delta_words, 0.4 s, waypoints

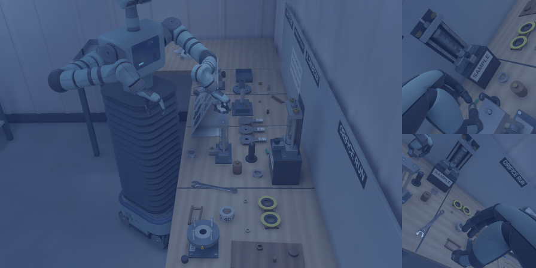R -214 766 1282, 0 100 1, 95 0 -32, 31, tips 13 18 104, 20 61 105, 5 61 106. L 59 887 1463, 0 100 0, -95 0 32, 6, tips 14 -25 91, 15 -49 92, 6 -38 53. Base. Camera 1148, -2 56 83, 100 4 0

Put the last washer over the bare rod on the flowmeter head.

R down 1 near 1 cw 1 close 1t500501500i500500501m500500500 L right 2 down 21 away 1 tipaway 0 close 6t501494497i501506498m500500500 B500500500
